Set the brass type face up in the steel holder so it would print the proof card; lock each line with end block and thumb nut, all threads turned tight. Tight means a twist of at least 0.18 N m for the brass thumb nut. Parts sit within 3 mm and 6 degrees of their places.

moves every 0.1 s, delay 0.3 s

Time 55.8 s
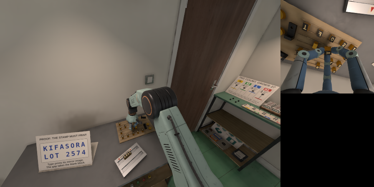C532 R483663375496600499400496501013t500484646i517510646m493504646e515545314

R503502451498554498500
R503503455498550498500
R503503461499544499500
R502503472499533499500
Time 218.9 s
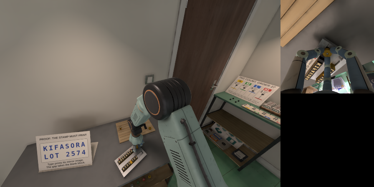C532 R492672346500600500571500430020t500482646i515509646m485509646e516536305

Rt500509496i486495493m513492494
Rt500510496i485494493m513492493
hold
R500498499
Rt500508496i487496494m511493494
Rt500506497i489497495m509495495
Rt500508496i488496494m510494494
Rt500505498i492497497m507496497
R500498500t500502499i497499499m502499499
R500497500t500499500i501501500m499501500
R500496500t500497500i502502500m497501500
R500496500t500497500i502502500m497501500
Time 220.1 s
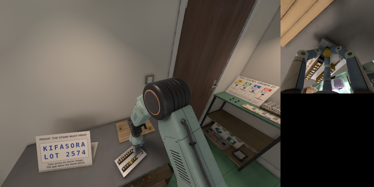C532 R492671346500600500572500430021t500481646i516509647m484509647e516536304

R500496500500495500500t500498500m498501500
R500496500500488500500i502501500
R500497500500474500500t500499500m499501500
R500498500500460500500
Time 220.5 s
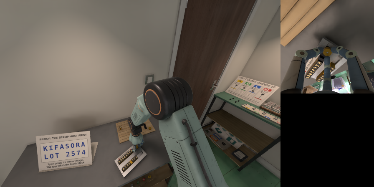C532 R492670346500600500572500431026t500478646i518511647m482510647e517535304

R500499500500451500500
R500499500500448500500
R500500500500447501500
R499500500500446501500
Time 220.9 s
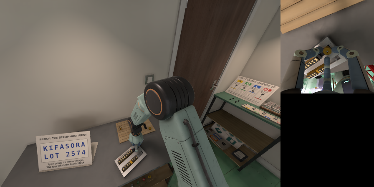C532 R492669346500600500595500470029t500477646i519512647m481511647e517534303

R500501500500447500500
R500501500500447500500
R500503500500448500500
R500505500500454500500
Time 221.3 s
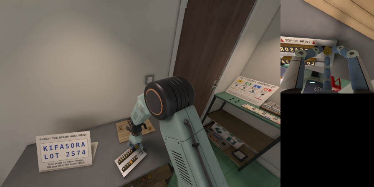C532 R492669346500600500583500555029t500477646i519512647m480511647e517534303

R500506500500467500500
R500504500500481500500
R500502500500492500500
hold
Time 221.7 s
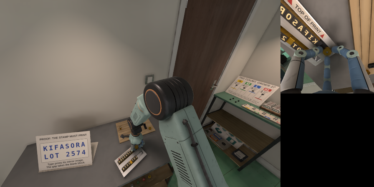C532 R492671346500600500532500595029t500477646i520512647m480511647e516535304

hold
hold
hold
hold
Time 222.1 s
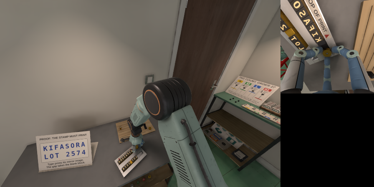C532 R492671346500600500525500597029t500477646i520512647m480511647e516536304

R500501500
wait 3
Rt500505500i495496499m505497500
hold
Rt500505500i495497500m505497500
Rt500501500i499500500m502499499
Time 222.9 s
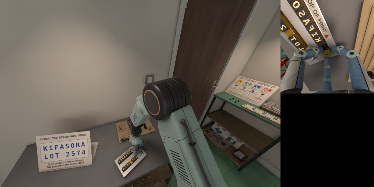C532 R492671346500600500525500597027t500478646i519511647m481511647e516536304

Rt500506497i492496496m509495495
Rt500512494i485491491m516491491
Rt500516492i480488487m521488487
hold
R500499500500505500500
R500499500500513500500i481489489
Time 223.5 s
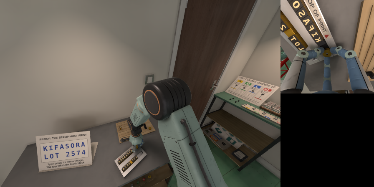C532 R492672346500600500525500597019t500483646i515509646m485509646e516536304

R500499501500526500500
R500499501500541500500m518487489
R499499501500547500500
R499499501500546500500
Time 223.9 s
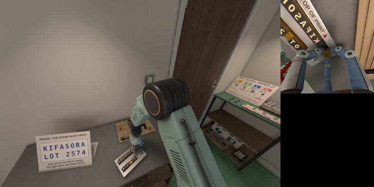C532 R492672346500600500552500586018t500483646i515508646m486510646e516536305

R500499501500540500500i480491489m517485489
R499499501501533500500
R499499501501527500500
R499499501500522500500i479493488m515483488
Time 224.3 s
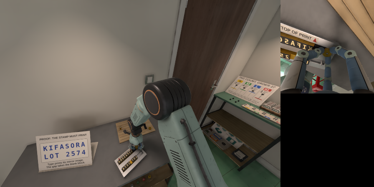C532 R492672346500600500593500538018t500483646i516507646m487511646e516536305

R499499502500518500500
R499499502500516500500i478494488m514481488
R500499502501513500500
R500499502501509500500i478495488m513480488
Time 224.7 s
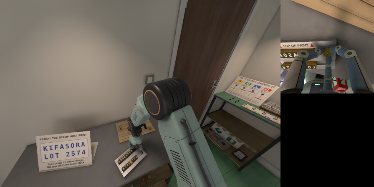C532 R492672346500600500600500508018t500483646i516506646m488512646e516536305

R499499502500506500500
R499499502500505500500i478496488m512479488
R500499502500505500500
R500499502501506500500i477497489m512477488
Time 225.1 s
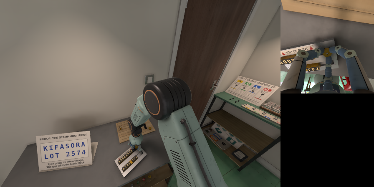C532 R492672346500600500600500496018t500483646i516506646m488512646e516536305

R500499502501505500500
R499499502500503500500
R499499502500502500500t501515492i477497489m511476488
R500499502500503500500
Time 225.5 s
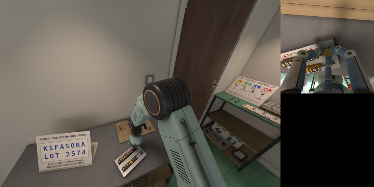C532 R492672346500600500599500490018t500482646i516506646m487512646e516536305

hold
R499499502501502500500t501516492i477498489
R499499502501502500500
hold
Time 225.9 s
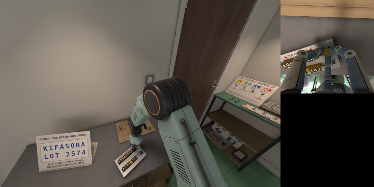C532 R492672346500600500599500487019t500482646i516506646m486510646e516536305

hold
R499498501t500508496i489497495m508490494
R498497501t500499500i500499500m501500500
R498497501t500498500i502501500m498501500
R499496501t500496500i503502500m497501500
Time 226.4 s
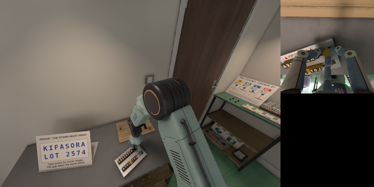C532 R492671346500600500599500486019t500482646i516507646m486511646e516536305

R500495500t500495500i504503499m495501499
R500495500i503504500m495500499
R500496500
R500497500
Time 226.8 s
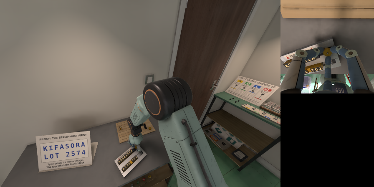C532 R492670346500600500599500486027t500478646i519509646m482513647e516535304

hold
hold
hold
R500496500t500501500i498499500m501499500
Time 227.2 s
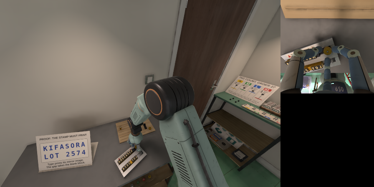C532 R492669346500600500599500486033t500476646i521512646m478513646e517534303

R500492500t500506498i492496497m508495497
R501490503500497500500t500502499i498499499m502498499
R503490507499491500500t500507497i491495496m509495496
R506492517499481500500t500500501i499499500m501500500
R509495527499470501500t500505498i493496497m507496497
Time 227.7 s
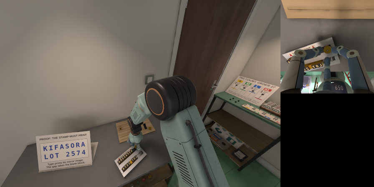C532 R492666346500600500599500487023t500479645i516509645m483510645e518533302

R512498537498460501500t500495502i505503503m495503503
R515500544498451500500t500496502i506504503
R516501548499446501500i507504503
R517500549498445502500
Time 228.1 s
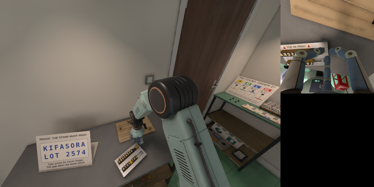C532 R496663360500600498592501538020t500480645i514508645m485509645e520535306

R517501550498443502500
R517504550498444502500
R515506546499448502500
R513507539499455502500
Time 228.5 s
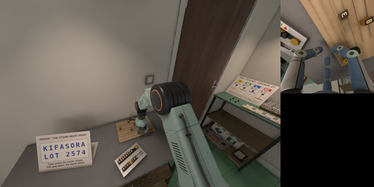C532 R504664381501600495535504594028t500478647i519511646m481511646e523545317

R510507529499466502500
R506506518500479501500
R503504509500488501500
R501502503
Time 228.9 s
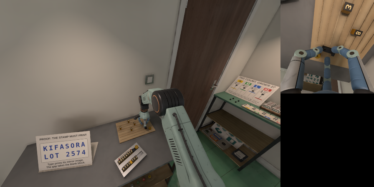C532 R509666395502600493481507598028t500478647i519511646m481511646e525557327

R501500501
hold
hold
hold
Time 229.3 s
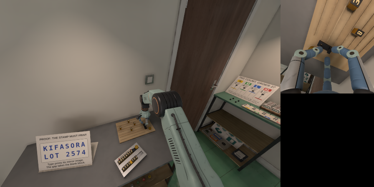C532 R510667397502600493471507595028t500478647i519511646m481511646e526560329

R499502500
R500505500
R500509500
R500511500
R500509501
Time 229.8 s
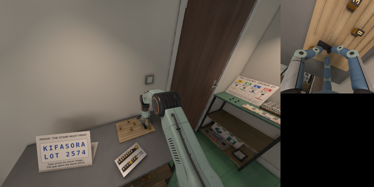C532 R510668398502600493471507595028t500478647i519511646m481511646e526560329

R500506501
hold
hold
R500500500
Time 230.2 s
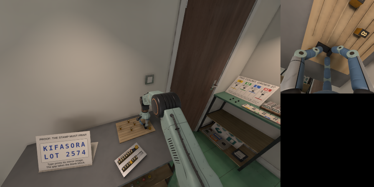C532 R510672398502600493471507595028t500478647i519511646m481511646e525563330

hold
Rt500505500i496498500m504498500
hold
Rt500505500i496498500m504498500
Rt500505500i501500500m499500500
Rt500505500i500501500m499500500
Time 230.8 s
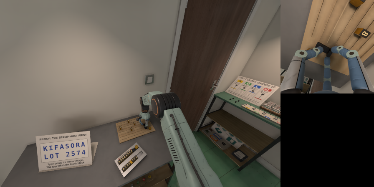C532 R510672398502600493471507595023t500481647i517510647m483510647e525563330

Rt500505500i500501500
Rt500505500
Rt500505500
Rt500505500
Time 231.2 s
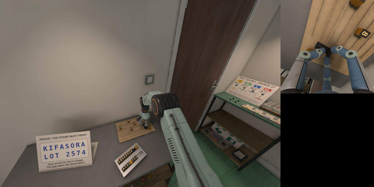C532 R510672398502600493471507595019t500487647i517510647m482510647e525563330

Rt500505500
Rt500502499i496498499m504498499
Rt500504497i492495496m508496496
Rt500507495i487492494m513493494
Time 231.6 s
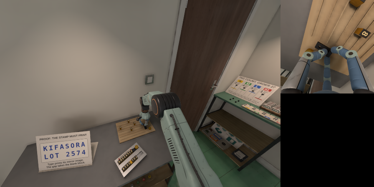C532 R510672398502600493471507595015t500493647i517510647m482510647e525563330

Rt500508495i487493493m513493493
R500499500
R500494500
R500489499
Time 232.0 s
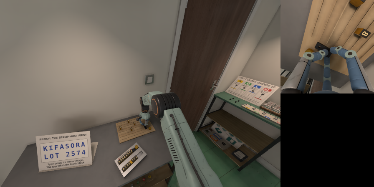C532 R510673398502600493471507595011t500495645i515508646m484508646e525563330

R499483496500497500500
R498479492501493500500
R496483482501484501500
R494490471501475501500
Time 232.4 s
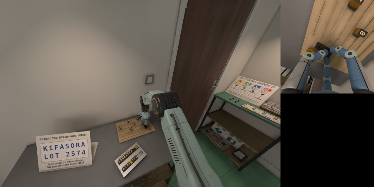C532 R510668397502600493469507595010t500495645i515508646m484508646e525560329

R491495460501466501500
R489498452501459501500
R489499449500456501500
R489500448500455500500
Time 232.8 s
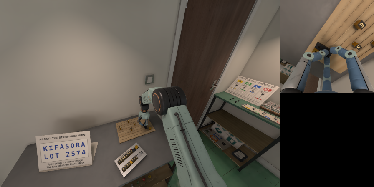C532 R507663385502600496438504578010t500495645i515508646m484508646e524548320

R489500448501455500500
R489500447500454500500
R489500448500455499500
R489501449500456499500
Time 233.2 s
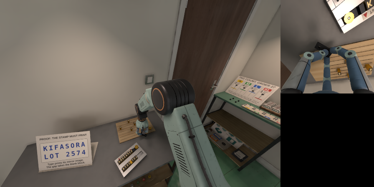C532 R501663360504600501401503514010t500495645i515508646m484508646e522536308

R490502452500458498500
R491503458500463498500
R493502470499474499500
R496502481499483499500
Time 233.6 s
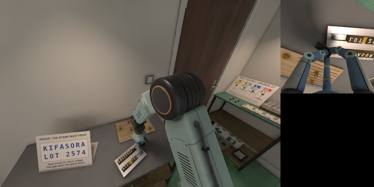C532 R497664341505600504409506458010t500495645i515508646m484508646e520529297

R498502491500491499500
R499500497500497500500
hold
hold
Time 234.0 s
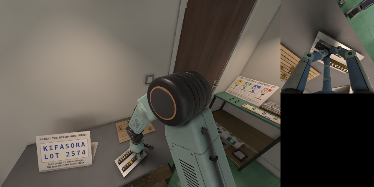C532 R495665332505600505426507433010t500495645i515508646m484508646e518527293

hold
R501501500499499499500
R501502500499498498500
R501504500
R500505499
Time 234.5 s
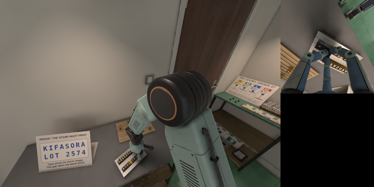C532 R495665332505600505426507433010t500495645i515508646m484508646e518527293

R500505499
R500505500
R500506500500499500500t500506497i487494494m512493494
R500507500
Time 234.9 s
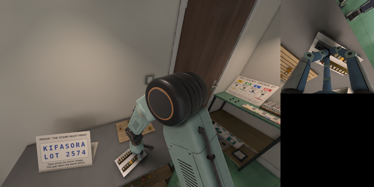C532 R495667331506600504427508432010t500495645i515508646m484508646e517528294

R500507500
R500507500
R500505500
R500504500
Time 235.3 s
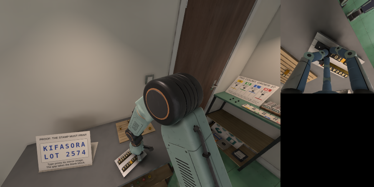C532 R495670331506600504428507431010t500495645i515508646m484507646e516530296

hold
R501501500
hold
Rt500505497i487493493m513495494
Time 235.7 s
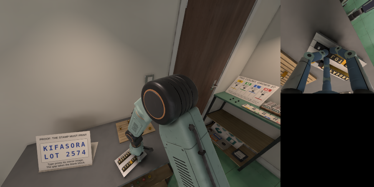C532 R495671331506600504428508431010t500495645i515508646m484507646e515531297

Rt500494502i503502500m497502500
Rt500492502
Rt500492503
Rt500491503i503502499m497502499
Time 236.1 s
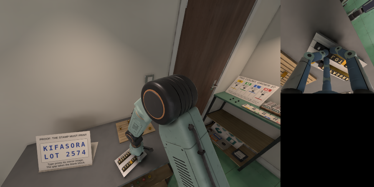C532 R495671331506600504428508431011t500495645i515508646m483507646e515531297

Rt500493503i504502500m497502499
Rt500496502m497502500
Rt500500501
Rt500503500
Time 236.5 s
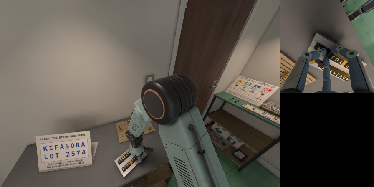C532 R495671331506600504428508431023t500487647i520511646m479510645e515531297

Rt500506499
Rt500507498
Rt500506497
Rt500500499
Rt500496501m501501501
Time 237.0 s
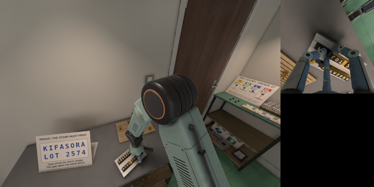C532 R495671331506600504428508431021t500493647i521512646m478511645e515531297

Rt500484502i499500501m502501502
R500498500t500482501i501501501m501501501
R500495500t500485500
R500494500t500490500
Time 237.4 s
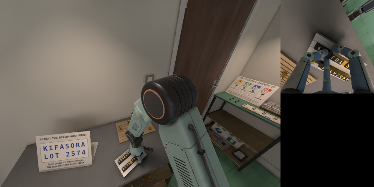C532 R495671331506600504428508431022t500492646i521512646m478511646e515531297

R501493501t500492501
R501494502499501501500t500494501
R502496502t500499501
R503498503499501502500t500502500
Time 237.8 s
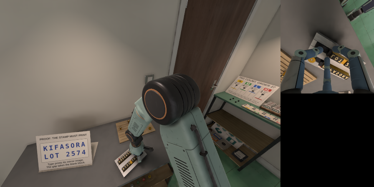C532 R495669331506600504428508431033t500476646i522512647m479512647e516530296

R504499505498501503500t500503500
R504500505498501503500
R504501504498501503500
R502502503499501502500
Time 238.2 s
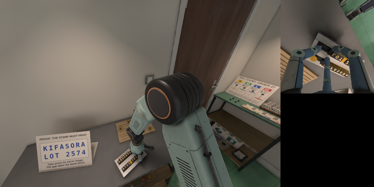C532 R497668333503600502426504432034t500474647i522512647m479512647e518529296

R501502502
R501501501500500501500
R501500500
hold
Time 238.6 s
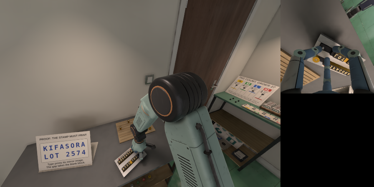C532 R497668334501600500426501433033t500475647i522512647m479512647e519529298

hold
hold
R500502500
R501503500
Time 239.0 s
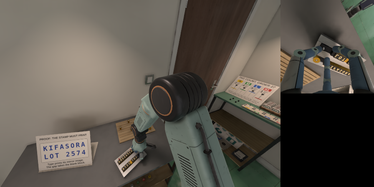C532 R498668334500600500426500433033t500475647i522512647m479512647e520529298

R501504500
R500504500
R500504500
R500503500
R500503500
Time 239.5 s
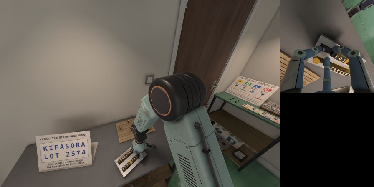C532 R498670334500600500426500433033t500475647i522512647m479512647e519530299

hold
R500501500
hold
hold
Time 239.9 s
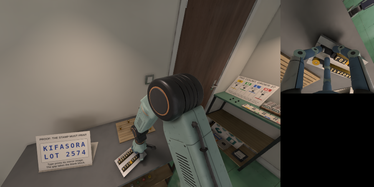C532 R498671334500600500426500433033t500475647i522512647m479512647e519531300

hold
R500495500
R501490502
R503485507500501500500
R506483515
R511486526500501500500
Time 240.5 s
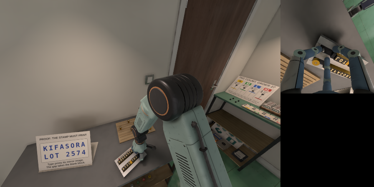C532 R498669334500600500426500433033t500475647i522512647m479512647e520530298

R515492535500502500500
R518497542
R519499547500502500500
R520501548500503500500
